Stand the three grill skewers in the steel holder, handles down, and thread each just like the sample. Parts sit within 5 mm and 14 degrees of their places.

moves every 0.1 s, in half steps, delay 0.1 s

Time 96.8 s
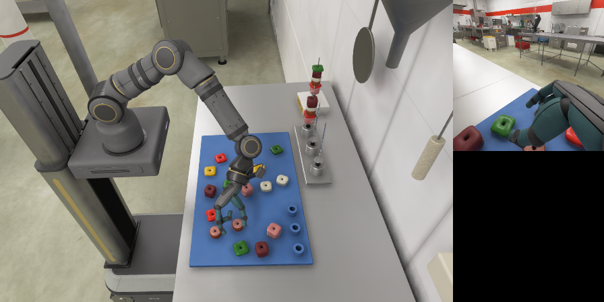C545 R490681362525573437407500463029t513511605i512568605m506536562e455600442

R515536455
R515542455500498500500e518540460
R511542465
R507536477
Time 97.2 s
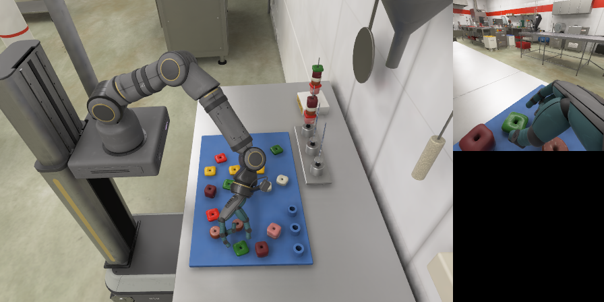C545 R492687355525573437407500463029t513511605i512568605m506536562e458605437

R503524490
R501512496
hold
Rt499500500
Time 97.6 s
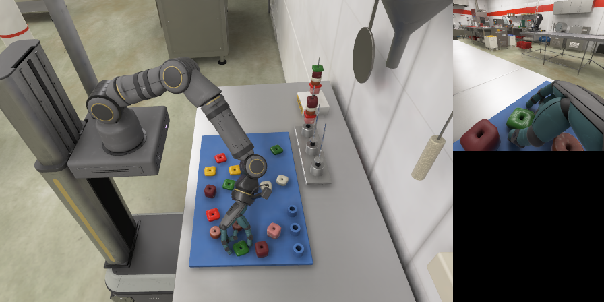C545 R493690353525573437407500463029t514511605i513568605m506536562e459609434

hold
Rt499503500i500497500
Rt499505500i500495500
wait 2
Rt499505500i500495500
hold
Ri499500500
